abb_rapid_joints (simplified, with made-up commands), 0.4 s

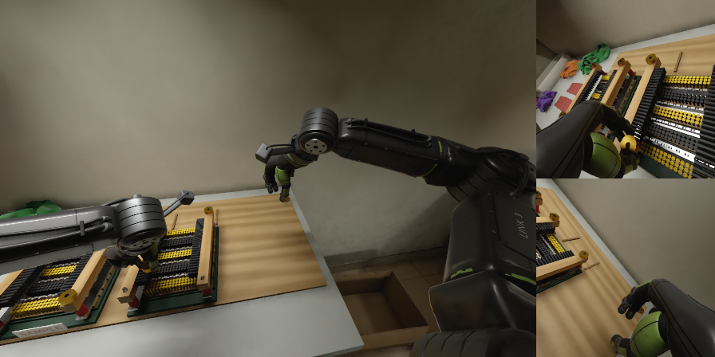R joints 110 69 -92 119 76 -77 51, 467 -285 262, -1 0 -100, 100 0 -1, 30, tips 15 24 124, 24 69 125, 6 69 125, -10 40 66, -21 39 59. L joints 106 16 -109 101 70 -89 117, 499 49 155, -2 -1 -100, -86 -52 2, 22, tips 16 -29 124, 24 -66 125, 6 -65 125, -10 -43 56, -22 -41 51. Torso joints 446. Base. Camera 101 -47 586, 73 -42 -54, -50 -87 0
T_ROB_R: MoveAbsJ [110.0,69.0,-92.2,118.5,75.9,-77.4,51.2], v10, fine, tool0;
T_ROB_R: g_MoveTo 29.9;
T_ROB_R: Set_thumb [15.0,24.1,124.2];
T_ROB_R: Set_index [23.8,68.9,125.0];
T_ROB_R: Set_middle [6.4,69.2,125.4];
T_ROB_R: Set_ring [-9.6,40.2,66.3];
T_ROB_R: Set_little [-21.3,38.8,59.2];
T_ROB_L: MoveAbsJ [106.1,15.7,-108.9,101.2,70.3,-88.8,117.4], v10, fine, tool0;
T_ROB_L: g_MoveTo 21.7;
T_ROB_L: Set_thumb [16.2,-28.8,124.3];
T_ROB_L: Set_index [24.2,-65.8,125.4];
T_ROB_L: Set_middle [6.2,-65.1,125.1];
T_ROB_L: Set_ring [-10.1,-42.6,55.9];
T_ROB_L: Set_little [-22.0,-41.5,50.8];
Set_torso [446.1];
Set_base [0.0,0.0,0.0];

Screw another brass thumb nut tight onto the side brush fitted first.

T_ROB_R: MoveAbsJ [110.0,69.0,-92.2,118.6,75.8,-77.4,51.4], v150, fine, tool0;
T_ROB_R: g_MoveTo 30.1;
T_ROB_R: Set_thumb [15.5,24.6,124.1];
T_ROB_R: Set_index [23.7,69.0,125.0];
T_ROB_R: Set_middle [6.4,69.3,125.3];
T_ROB_R: Set_ring [-9.7,40.2,66.5];
T_ROB_R: Set_little [-21.1,38.7,59.2];
T_ROB_L: g_MoveTo 6.7;
T_ROB_L: Set_thumb [16.2,-42.8,120.3];
T_ROB_L: Set_index [22.7,-58.1,123.4];
T_ROB_L: Set_middle [6.1,-58.7,122.8];
T_ROB_L: Set_ring [-10.6,-42.1,56.4];
T_ROB_L: Set_little [-21.7,-41.5,50.7];
Set_base [3.0,-20.2,7.5];
